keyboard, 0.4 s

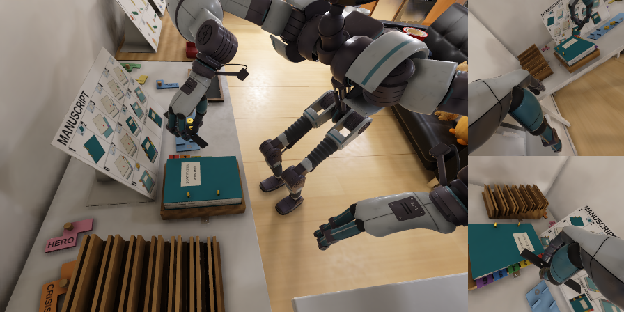R -93 470 477, -3 100 3, -69 0 -73, 17, tips 21 40 153, 29 77 154, 5 77 155. L 299 457 174, 0 100 0, 99 0 12, 119, tips 22 14 152, 30 -130 154, 6 -130 154. Base. Camera 614, 6 77 64, 100 -8 0

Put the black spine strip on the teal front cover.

R> d27 f2 s56 q16 x15
